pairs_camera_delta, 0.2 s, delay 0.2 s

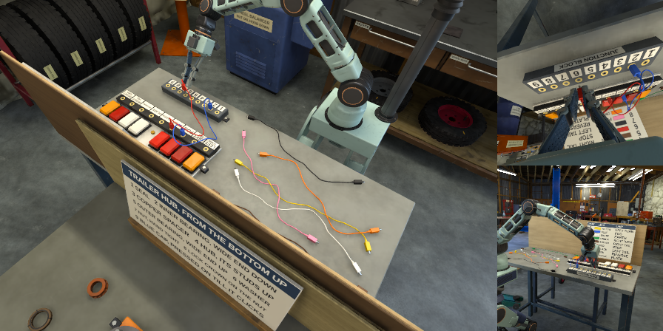R -246 -337 1162, -38 86 32, 81 48 -33, 11. Base. Camera 836, 3 -59 -81

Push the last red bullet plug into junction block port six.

position x=-1 y=+5 z=+5 rotation rx=+0.2 ry=+0.1 rz=+0.1 grip=-11
